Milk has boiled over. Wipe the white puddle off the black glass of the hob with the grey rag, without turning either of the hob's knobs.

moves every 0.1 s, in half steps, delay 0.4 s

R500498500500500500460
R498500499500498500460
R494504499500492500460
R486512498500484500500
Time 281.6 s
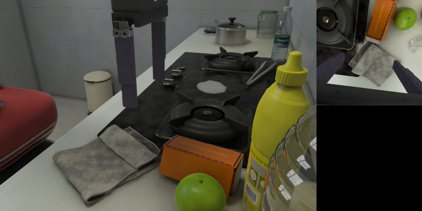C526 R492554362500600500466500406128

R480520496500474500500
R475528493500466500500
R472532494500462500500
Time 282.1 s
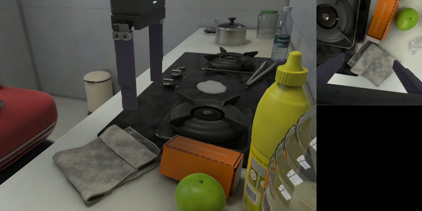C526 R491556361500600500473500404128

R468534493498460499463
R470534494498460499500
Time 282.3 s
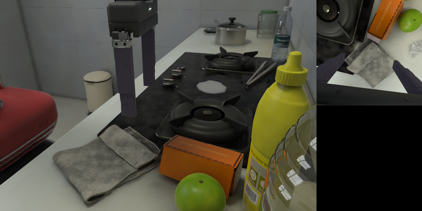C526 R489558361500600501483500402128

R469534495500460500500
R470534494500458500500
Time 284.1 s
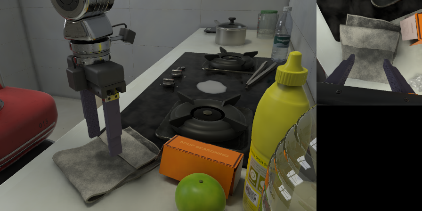C526 R470581357500600500565500424076

R499500502
R499506502
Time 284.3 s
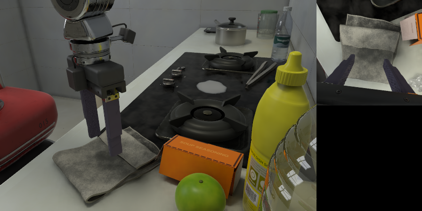C526 R470581357500600500565500424076

R500512500
R500524500
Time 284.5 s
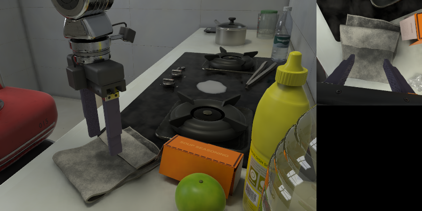C526 R470581357500600500565500424076

R498532499497500501500
R497534501
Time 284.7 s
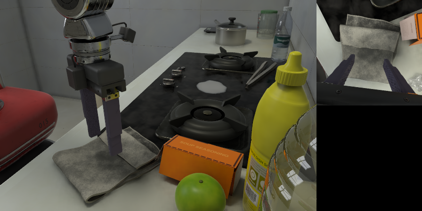C526 R470581357500600500565500424076

R499528502
R500520500
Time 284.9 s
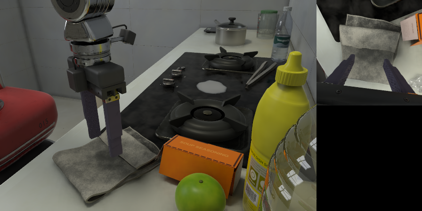C526 R470582357500600500565500424076

R500514500
R500510500
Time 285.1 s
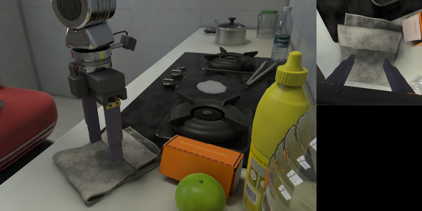C526 R470586357500600499565500424076

R500510500
R498508499
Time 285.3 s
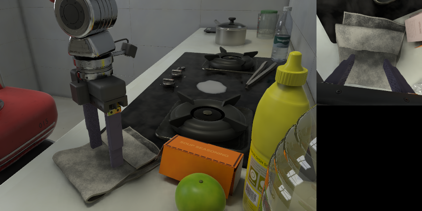C526 R470589358500600499565500424076

R498508499
R500506500
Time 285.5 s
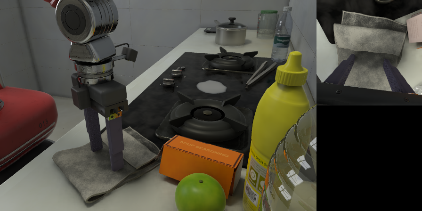C526 R470591358500600499565500424076

hold
R498504499
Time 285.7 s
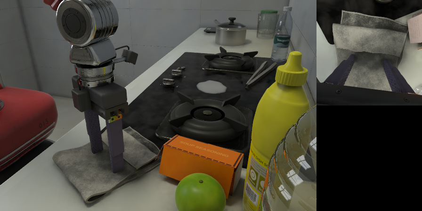C526 R470592358500600499565500424076

hold
hold
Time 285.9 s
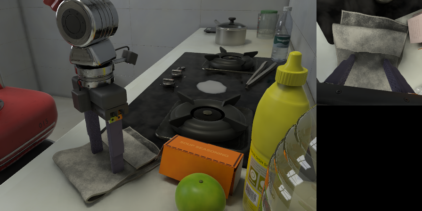C526 R470592358500600499565500424076

R500500500500500500490
R500502500500500500490
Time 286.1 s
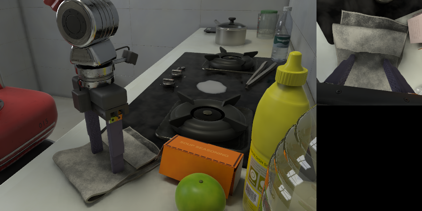C526 R470592358500600500565500424076

R498502499500500500490
R498502499
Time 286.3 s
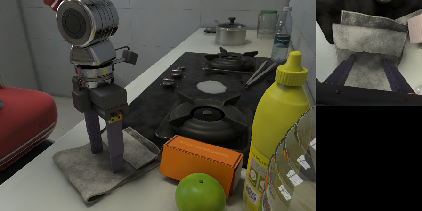C526 R470592358500600500565500424076

R498502499500500500490
R500502500500500500490
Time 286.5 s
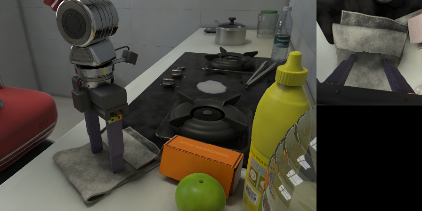C526 R470591358500600500565500424076

R500502500500500500490
R499502502500500500490
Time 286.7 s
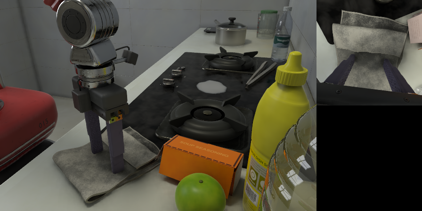C526 R470591357500600500565500424073

R497502501500500500490
R497502501500500500490
